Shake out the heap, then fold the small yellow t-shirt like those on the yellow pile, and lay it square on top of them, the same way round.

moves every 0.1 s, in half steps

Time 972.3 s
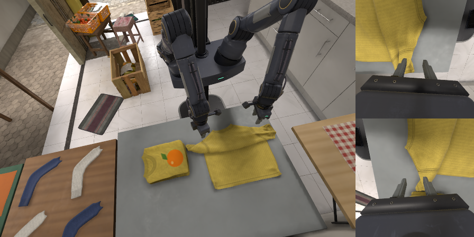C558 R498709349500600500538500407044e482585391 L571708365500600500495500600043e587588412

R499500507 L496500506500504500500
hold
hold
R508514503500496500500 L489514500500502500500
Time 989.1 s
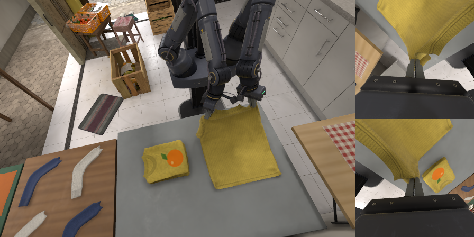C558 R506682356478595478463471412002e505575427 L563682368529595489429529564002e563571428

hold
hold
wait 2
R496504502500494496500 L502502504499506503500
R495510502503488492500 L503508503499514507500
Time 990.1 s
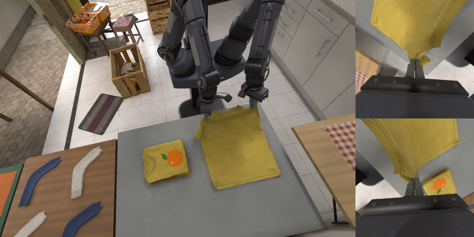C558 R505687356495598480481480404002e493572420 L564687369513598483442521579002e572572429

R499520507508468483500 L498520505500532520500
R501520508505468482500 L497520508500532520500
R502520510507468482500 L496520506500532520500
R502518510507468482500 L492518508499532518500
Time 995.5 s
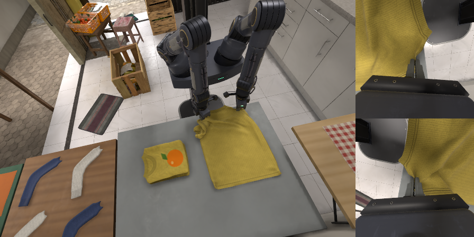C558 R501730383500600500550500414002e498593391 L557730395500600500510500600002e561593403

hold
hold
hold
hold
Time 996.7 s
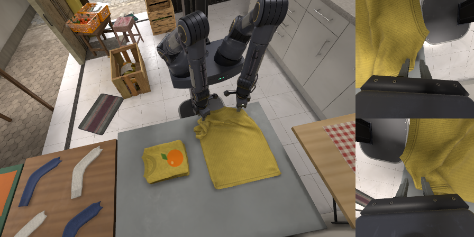C558 R500725383500600500550500414034e496590393 L557725395500600500510500600026e563590405

R494438501500502500500e480448544 L506444504500498500510
R490450498500510500500e483460536 L510454502500492500500
R489468496500522500504e486476524 L512468501500482500500
R488480492500532500500e491486515 L513478499500476500500
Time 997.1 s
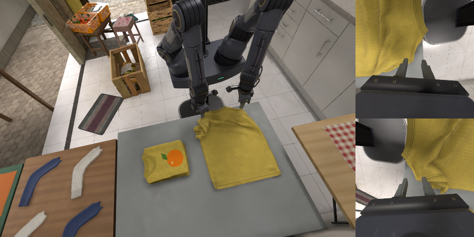C558 R499716382500600500541500409038e493582401 L559717396500600500501500600036e568583413

R486482489500534500500e493490510 L515480495500472500503
R485484481500536500500e496492506 L518480492500470500500
R485486476500538500503e496496502 L521482488500470500500
R482490473500538500500e497500499 L524486485500472500500
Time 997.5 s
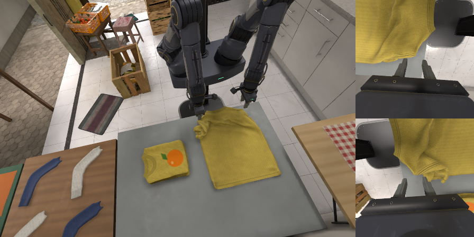C558 R496713378500600500516500401041e491580402 L563713393500600500481500598039e572580416

R480490470500538500500 L528488483500470500503
R479490463500536500500 L530490480500470500500e509498505
R478492460500536500503 L533490476500470500500e510500502
R476494456500538500500 L535492476499472498500e515504500
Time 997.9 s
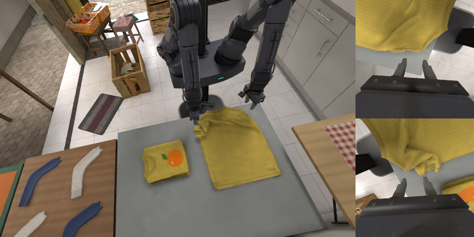C558 R491711370500600500489500401044e490580401 L570711389500600500460500592042e574580417

R476496456500536500500 L537494475499472498503e519506498
R479498463500530500500 L532496479500476500500e514506496
R483498472498520501500 L524498485500482500500
R491498484498510501500 L512500492
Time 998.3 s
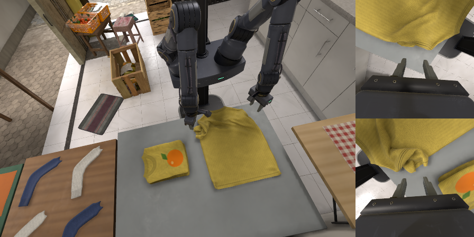C558 R487711362500600500470500405044e490582398 L576711384500600500447500585045e577581417

R498498496500504500500
hold
L499498503
R499500503500498500503
R501504502500494500500 L498502496
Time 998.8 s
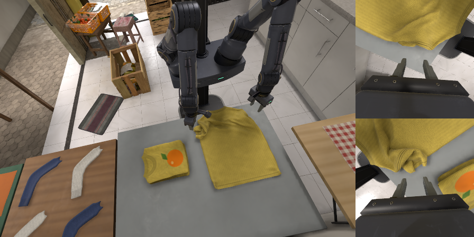C558 R487711362500600500470500405044e490582398 L576711384500600500447500585045e577581417

R504508500500488500505 L496508491500498500504
R507514497500478500500 L493514484
R510518498500472500503 L494518481500498500506
R510520498499470498500 L493520479
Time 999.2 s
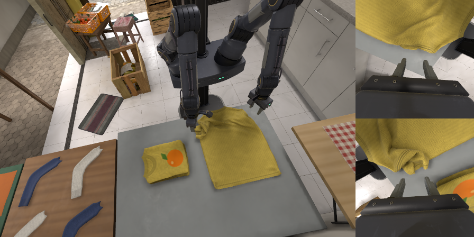C558 R489714362500600501483501401052e490584396 L575714381500600500446500584045e577583413

R510520498497470499500 L494522481498498501509
R506520499498470501500 L493520485
R506522499500470500505 L495522489500498500503
R504522500500470500500 L496522491
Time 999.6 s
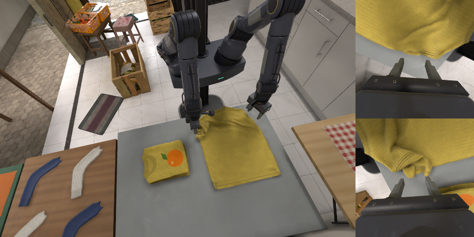C558 R491718361500600500505500400057e489587392 L574718377500600500445500583057e576588409

R504522498500472500500 L497522493500498500500
R502522499500478500500 L498522496
R501524502500486500500 L500524500
R499524503 L499524503
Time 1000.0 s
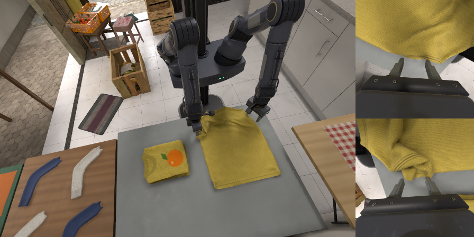C558 R491723361500600500521500402057e488591388 L574723376500600500444500583057e575592405

R499524503 L499524503
R499524503 L500522500
R499524503 L501524502
R501520502 L498520501
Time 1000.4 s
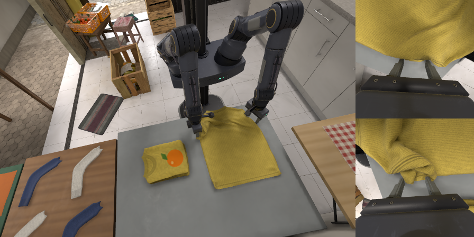C558 R491729361500600500521500402057e489595385 L574729376500600500444500583057e575596402

R500514500 L498514501
L498506501
L501502502
hold
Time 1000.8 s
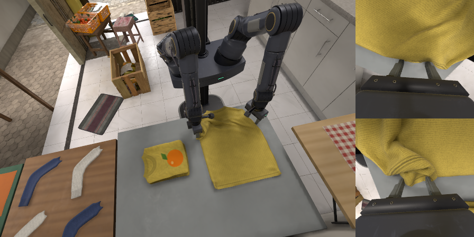C558 R491730361500600500521500402057e489597384 L574730376500600499444500583057e575597401

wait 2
R499502503500500500490 L499500503500500500490
R499502503500500500490 L499500503500500500490
R499502503500500500490 L499500503502500499490
hold
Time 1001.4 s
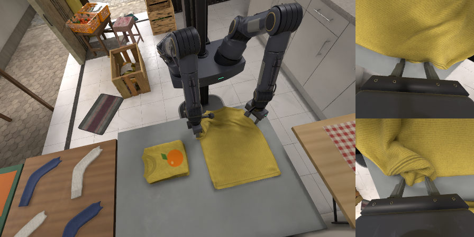C558 R491730361500600499521499402047e488597384 L574730376500600499444501583047e575597401

R499502503503500501490 L499502503500500500490
R499502503503500501490
R497502503502500499490
hold
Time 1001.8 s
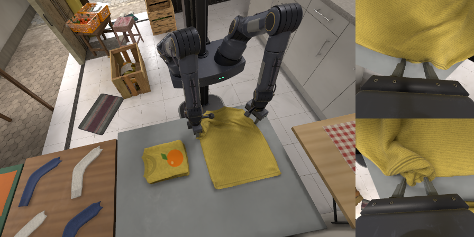C558 R491730361500600499521499402047e488597384 L574730376500600499444501583047e575597401

hold
R500502504
R500502504501500502490 L500500504503500501490
R500502504501500502490 L500500504503500501490
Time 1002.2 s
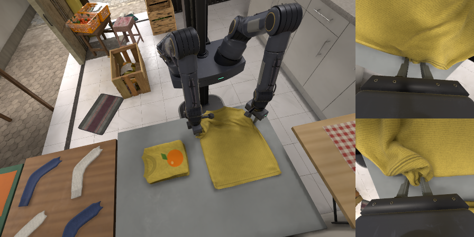C558 R491730361501600499521499402027e488597384 L574730376500600499444501583027e575597401

R498502505503500501490 L500502504502500499490
R498502505503500501490 L499500503500500500490
R498502505502500499490 L499500503500500500490
hold
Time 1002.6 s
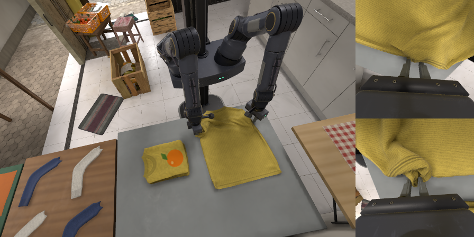C558 R491730361500600500521499402017e488597384 L574730376500600499443501582017e575597401

hold
R499502503501500502500
R499502503501500502491 L500502504502500499491
R499502503501500502491 L500502504502500499491
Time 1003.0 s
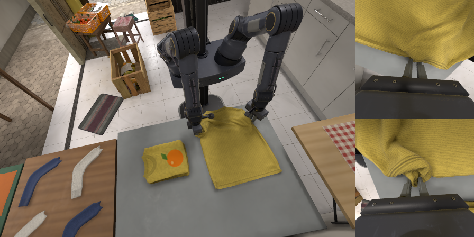C558 R491730361500600499521499402017e488597384 L574730376500600499443501582008e575597401

R497502503502500499491 L499500503500500500495
hold
hold
R500502504501500502495
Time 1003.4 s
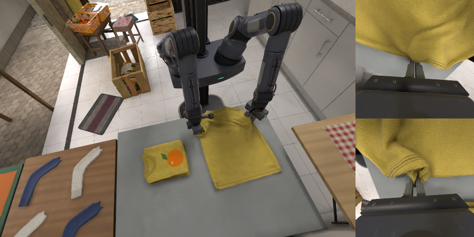C558 R491730361501600500521500402008e488597383 L574730376500600499443501582003e575597401

hold
hold
hold
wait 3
R497496503 L502494504
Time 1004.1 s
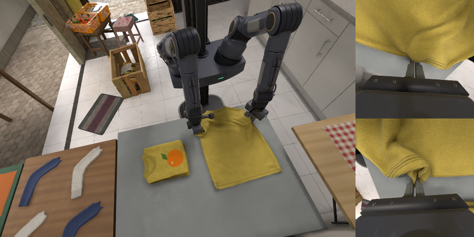C558 R491730361500600500521500402005e488597384 L574730376500600499443501582003e575597401

R495488502e502494505 L504488505502502499500
R489480500e498486510 L509480505500504500500
R486476498e491484510 L512476503500506500500
R483482497500502500500e487488506 L514480502500506500500
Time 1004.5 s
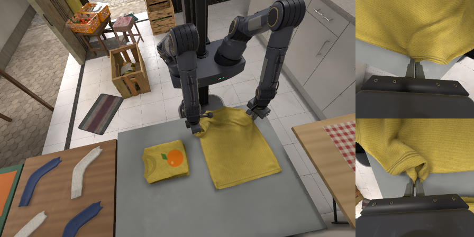C558 R489727360500600500521500402005e488594385 L576726376500600500446500584003e577594403

R481490497e487494499 L515488500500508500500
R478496495500504500500e487500495 L520494500500510500500
R477498493500506500500 L522496499500512500500
R476498491500506500500 L524498500500512500500
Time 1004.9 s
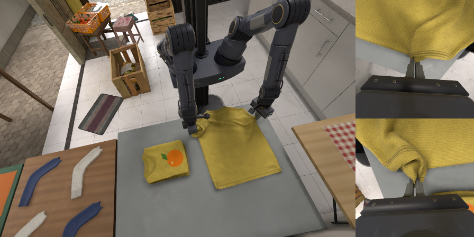C558 R485726359500600500518500402005e485593385 L580725376500600500452500588003e581594405

R474498492500506500500 L526498499500512500500
R470500491500506500500 L528498499500512500500
R471500489500506500500 L528498499500512500500
R475498489500506500500 L523498498500510500500
